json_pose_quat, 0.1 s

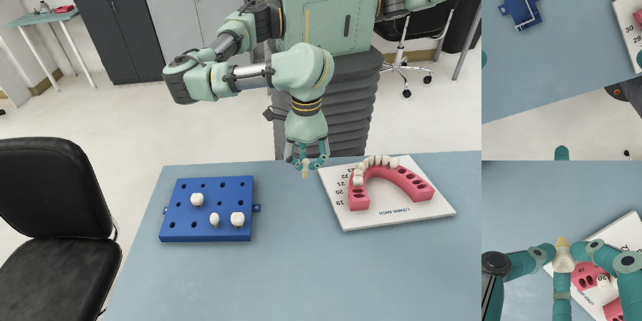R 482 -172 154, 0 0 -100, -39 92 0, 17, tips 0 -15 146, 16 9 146, -15 9 146. L 576 324 290, 0 0 -100, 0 -100 0, 142, tips 0 82 147, 71 -41 147, -71 -41 147. Base. Camera 987 -313 628, -76 -1 -65, 9 99 -13
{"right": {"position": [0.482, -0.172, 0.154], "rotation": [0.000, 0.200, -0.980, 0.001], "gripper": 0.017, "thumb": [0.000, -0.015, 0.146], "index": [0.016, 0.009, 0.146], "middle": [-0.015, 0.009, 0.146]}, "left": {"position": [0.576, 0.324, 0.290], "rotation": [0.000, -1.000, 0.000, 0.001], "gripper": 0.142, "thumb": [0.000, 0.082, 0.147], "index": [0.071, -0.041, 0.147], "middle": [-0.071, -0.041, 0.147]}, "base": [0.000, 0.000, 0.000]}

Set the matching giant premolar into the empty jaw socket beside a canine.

{"right": {"position": [0.478, -0.106, 0.153], "rotation": [0.001, 0.153, -0.988, 0.001], "gripper": 0.003, "thumb": [0.000, 0.002, 0.137], "index": [-0.007, -0.004, 0.132], "middle": [0.008, -0.004, 0.132]}}
